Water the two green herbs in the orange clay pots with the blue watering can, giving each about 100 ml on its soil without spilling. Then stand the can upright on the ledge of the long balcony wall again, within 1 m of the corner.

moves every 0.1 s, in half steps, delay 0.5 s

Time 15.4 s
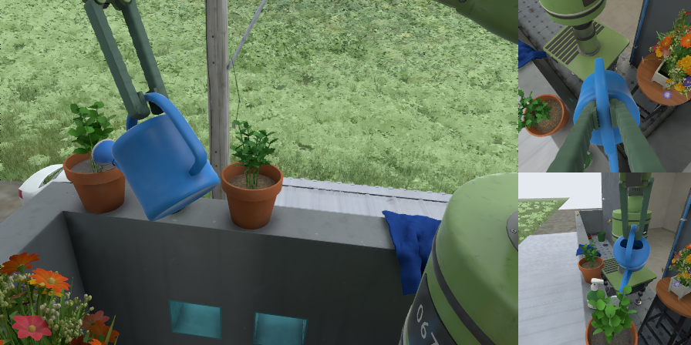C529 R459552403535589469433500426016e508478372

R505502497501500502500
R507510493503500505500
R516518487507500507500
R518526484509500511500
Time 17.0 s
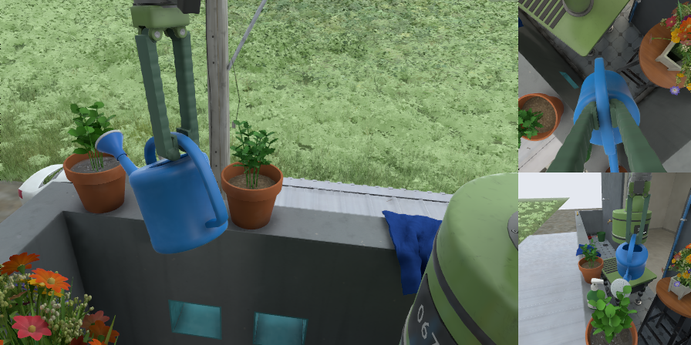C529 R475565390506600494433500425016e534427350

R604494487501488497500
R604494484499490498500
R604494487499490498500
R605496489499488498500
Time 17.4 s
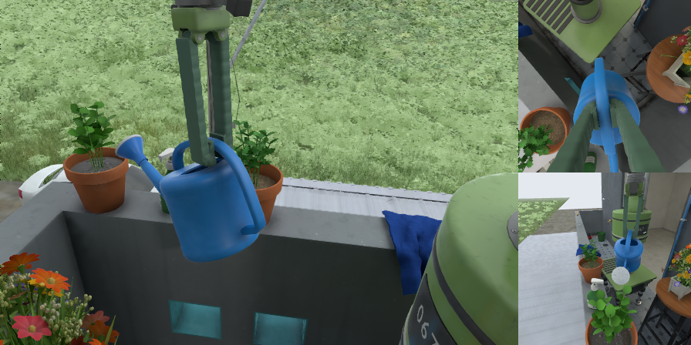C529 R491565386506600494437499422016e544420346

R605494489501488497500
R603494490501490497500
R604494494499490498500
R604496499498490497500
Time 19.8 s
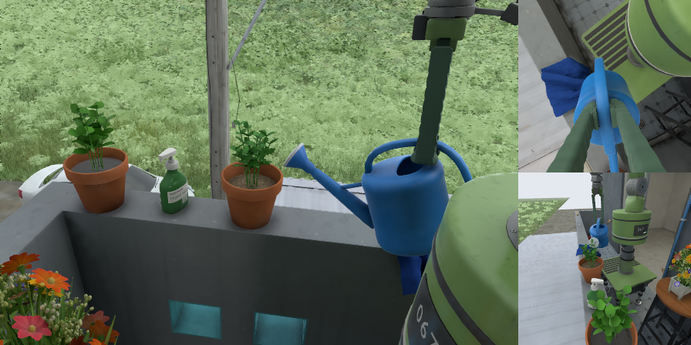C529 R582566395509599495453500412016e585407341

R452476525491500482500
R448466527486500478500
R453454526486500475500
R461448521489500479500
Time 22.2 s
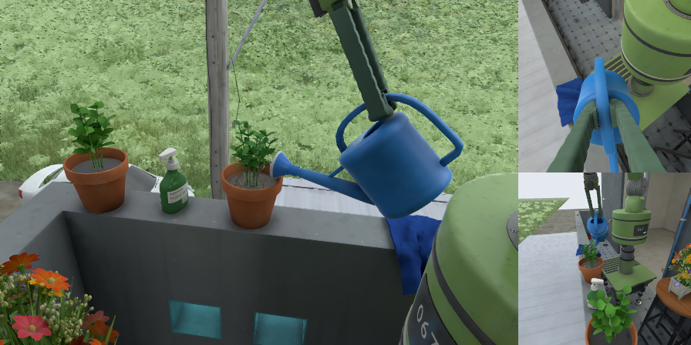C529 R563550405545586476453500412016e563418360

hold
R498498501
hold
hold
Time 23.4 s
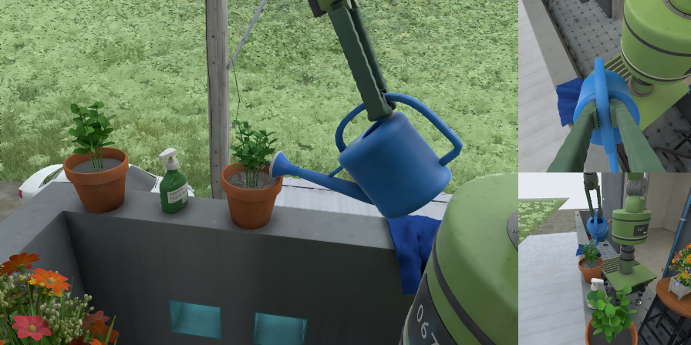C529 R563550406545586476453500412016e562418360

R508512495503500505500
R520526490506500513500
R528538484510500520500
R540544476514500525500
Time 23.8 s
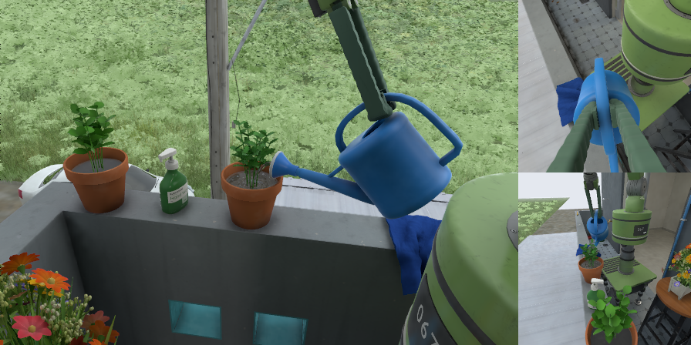C529 R563550406545586476453500412016e562418360

R549542473513500527500
R559530469512500526500
R560518468511502521500
R549506473508506516500
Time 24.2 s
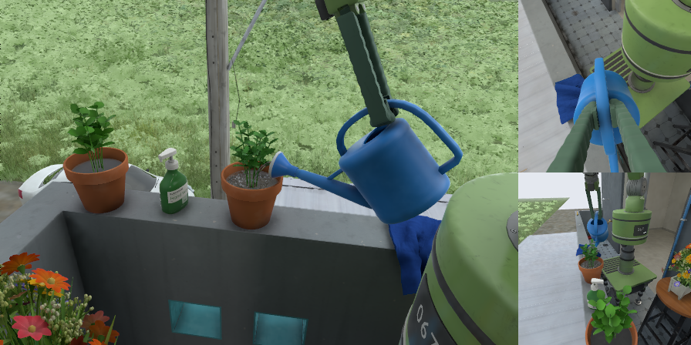C529 R565553405540589479453500412016e566416357

R531500482505512511500
R509502499504522507500
R491504508505532504500
R479504511505536504500
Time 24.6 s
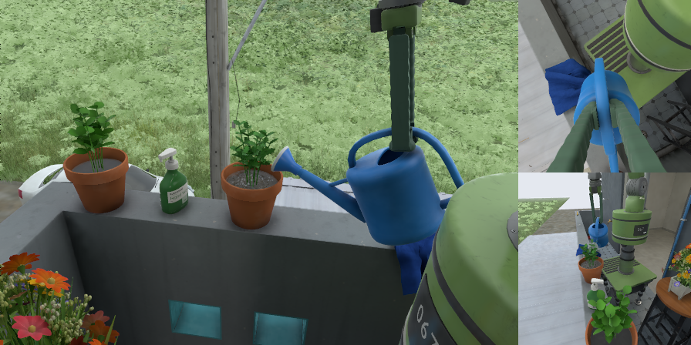C529 R575563399518598491453500412016e579409346

R472506516504536507500
R468506516504536507500
R465506520506536506500
R461508521508536505500
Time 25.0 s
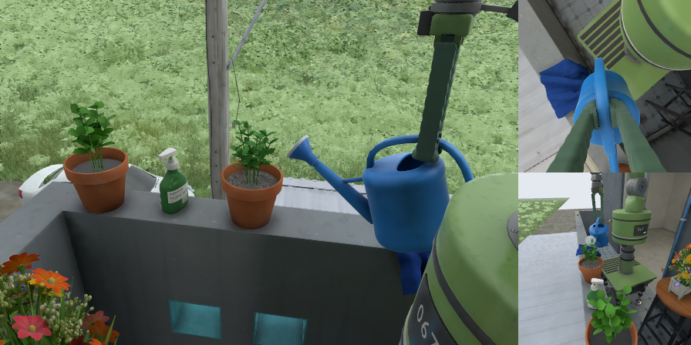C529 R583564395506600496444500417016e586406339

R459508522506534506500
R459508525506534506500
R457510526508536505500
R456512524509536503500
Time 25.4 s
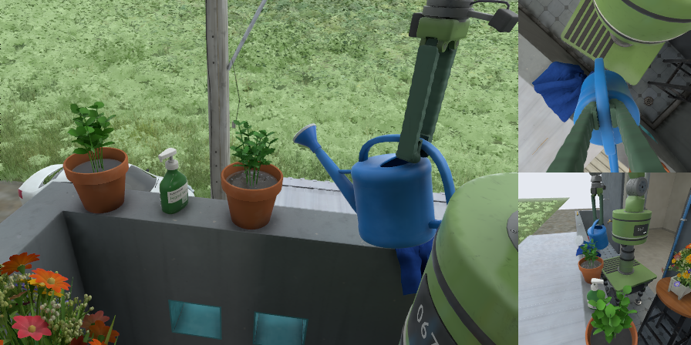C529 R577566398501600498423500436016e585407342

R455514527509536503500
R455518530508536505500
R455524530508536505500
R455532530508536502500
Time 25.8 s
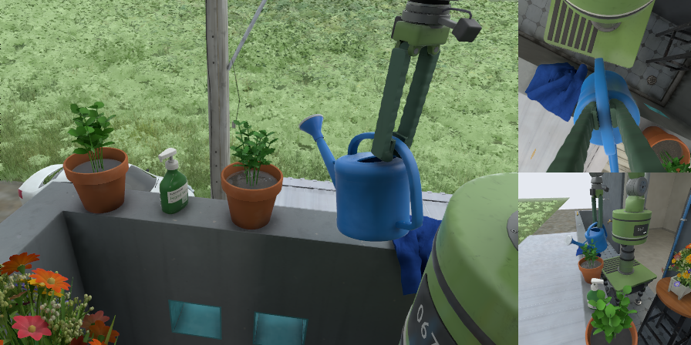C529 R568569403499600503409500459016e582408345

R456538528510534501500
R463542524511528502500
R474538519511520502500
R489530509510512501500
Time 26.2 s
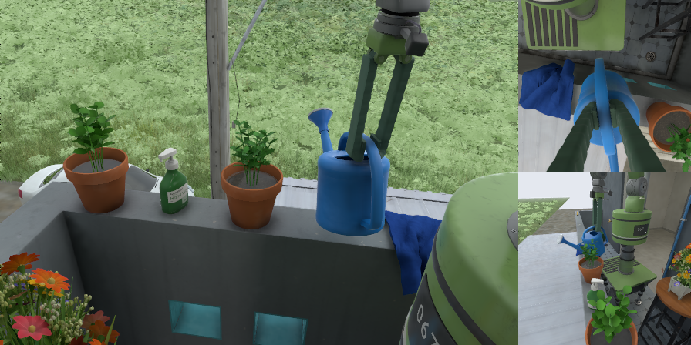C529 R558573409499599510401501486016e576411350

R497522502510504501500
R499518498509500499500
R502514496508502497500
R502514499508502497500
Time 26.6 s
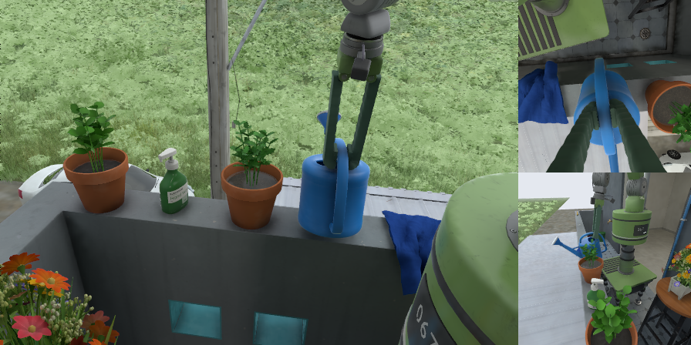C529 R549582416503598517401501511016e567416358

R501514497507500500500
R501512497504500499500
R500508500504500499500
hold
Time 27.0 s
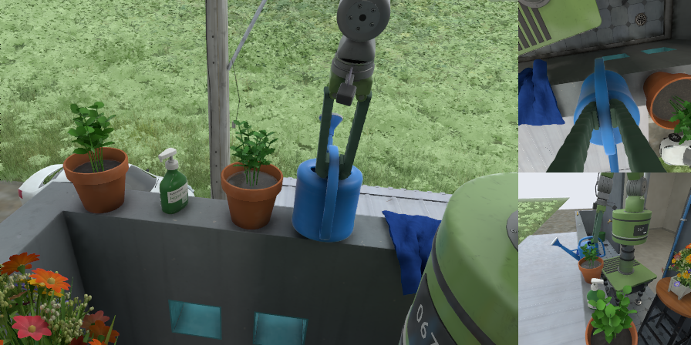C529 R548588417504597525401500515016e563419362

R500500500502500499500
hold
hold
R501502502502500499528
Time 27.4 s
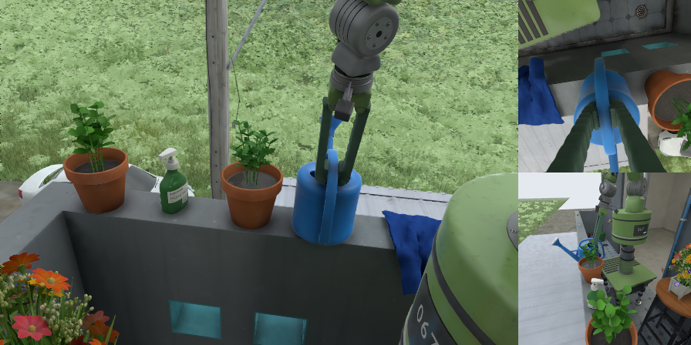C529 R547591417504596529401500516016e560421364

hold
hold
hold
R500500500
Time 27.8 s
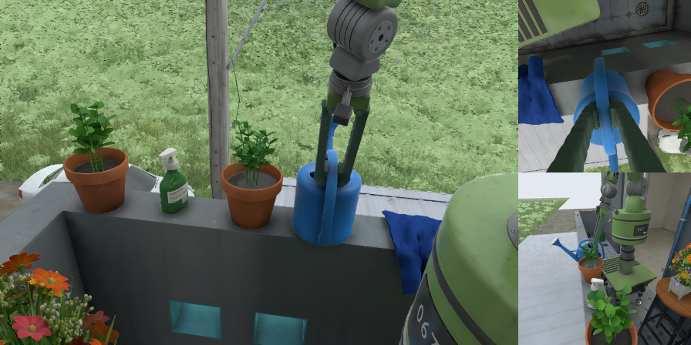C529 R547591417505595531401500516016e559422364

hold
hold
hold
R500498500500500500535
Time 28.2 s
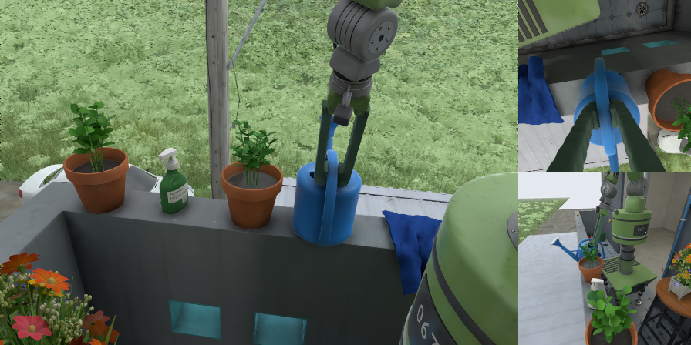C529 R548592417505595531401500516021e559422364

R499492496
R498484494
R498464487
R497444481498500501500
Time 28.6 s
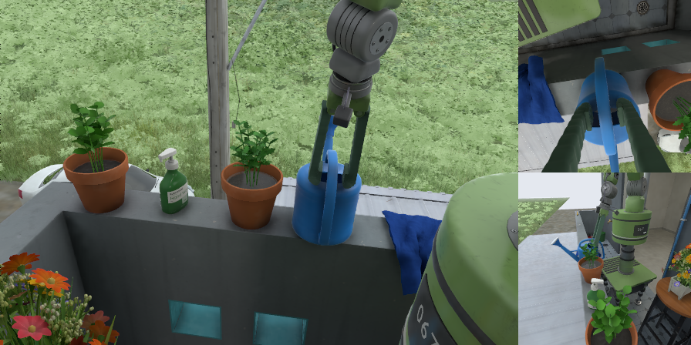C529 R548592417505595531401500516044e559422364

R497432473
R496428472
R496428472497500499500
R496430472
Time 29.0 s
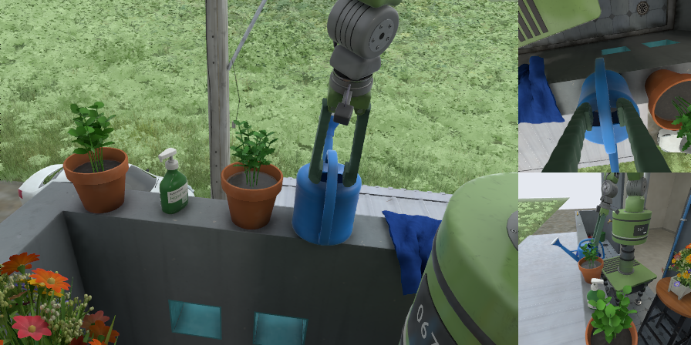C529 R547590417505595531401500516044e560421362

R496442476496502501500
R496460483
R497478492497500499500
hold
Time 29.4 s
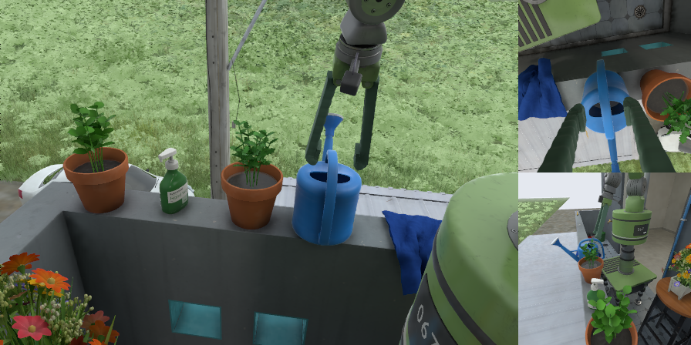C529 R547576412505595531401500516074e567412348

R500498500
hold
hold
hold
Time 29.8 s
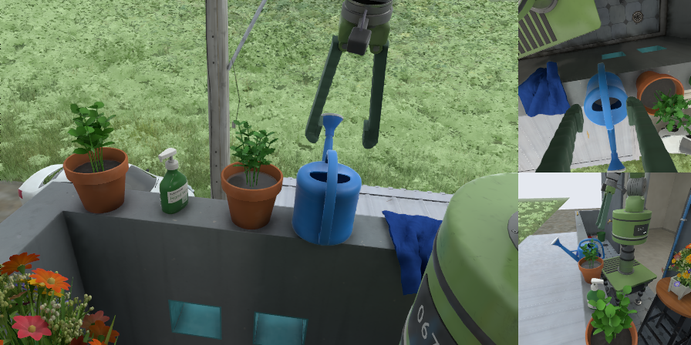C529 R546563406504595530401499517079e574406334

hold
R500500500
hold
hold
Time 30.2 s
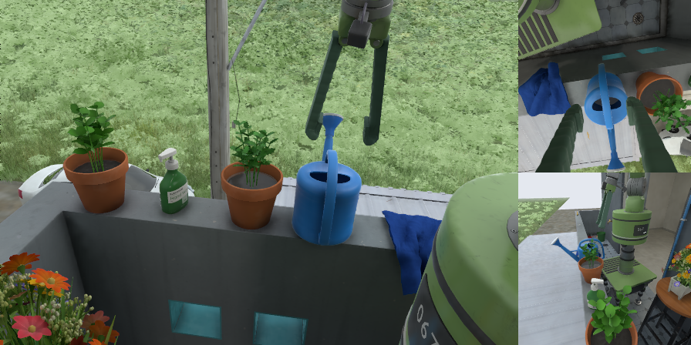C529 R546562406505596529401500516079e575406333

hold
hold
hold
hold
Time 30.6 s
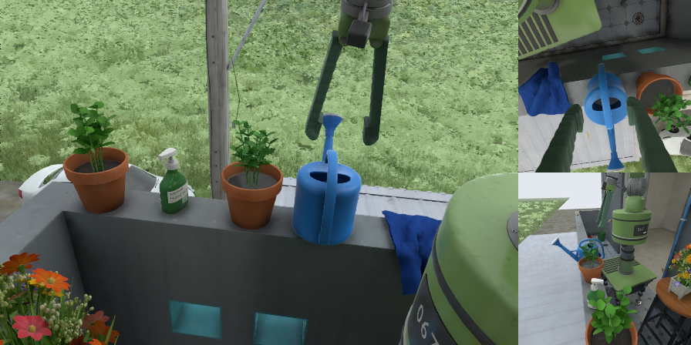C529 R546562406505596529401500516079e575406333

hold
hold
hold
hold
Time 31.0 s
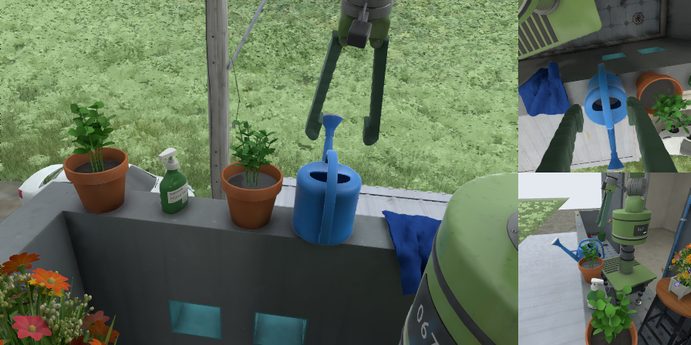C529 R546562406505596529401500516079e575406333

hold
hold
hold
hold
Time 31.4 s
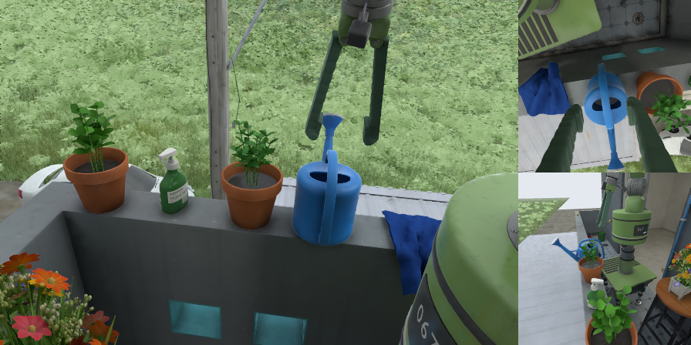C529 R546562406505596529401500516079e575406333

done
